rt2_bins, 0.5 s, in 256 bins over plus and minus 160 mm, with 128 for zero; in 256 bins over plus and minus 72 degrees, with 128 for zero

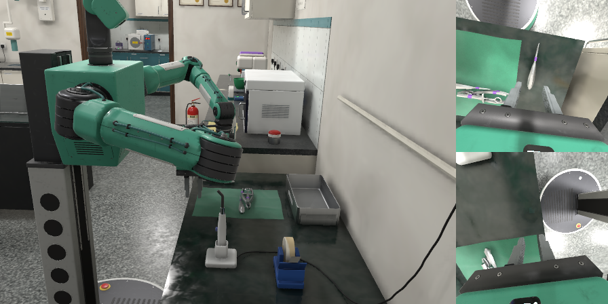R 348 -24 864, 0 -1 -100, -100 -1 0, 30. L 431 306 875, -1 -1 -100, 1 100 -1, 45. Base. Camera 495 -1203 1421, -3 95 -32, 100 4 3

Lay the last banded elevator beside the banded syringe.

0 128 128 128 128 128 128 184 153 130 75 128 128 126 151 128 128 128
